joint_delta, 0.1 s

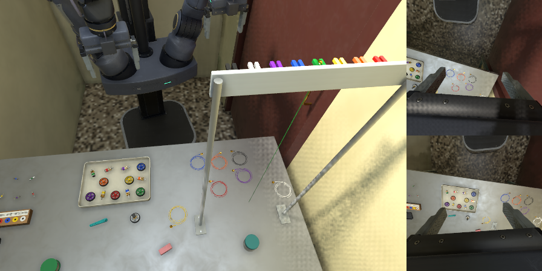R joints -24 24 0 59 -19 105 21, 469 -147 418, 0 0 -100, 0 100 0, 110. L joints -10 6 10 78 -20 103 17, 388 220 418, 0 0 -100, 0 100 0, 110. Torso joints 464. Base. Camera 1071 -134 893, -53 24 -82, 35 93 5

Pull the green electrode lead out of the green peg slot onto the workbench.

R503497500519501484502500 L502498496515501486499500 T526
